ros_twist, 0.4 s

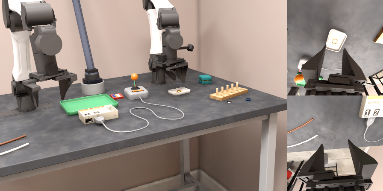R 399 -293 119, 5 6 -100, -6 100 6, 75. L 257 275 60, 0 1 -100, 99 12 0, 52. Camera 1393 -535 406, -84 47 -28, 50 86 -5

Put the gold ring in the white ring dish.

right_twist: {linear: {x: 0.000, y: 0.000, z: 0.000}, angular: {x: 0.00, y: 0.00, z: 0.00}}
right_gripper: {position: 0.075}
left_twist: {linear: {x: 0.018, y: -0.003, z: 0.088}, angular: {x: -0.01, y: -0.03, z: 0.00}}
left_gripper: {position: 0.074}
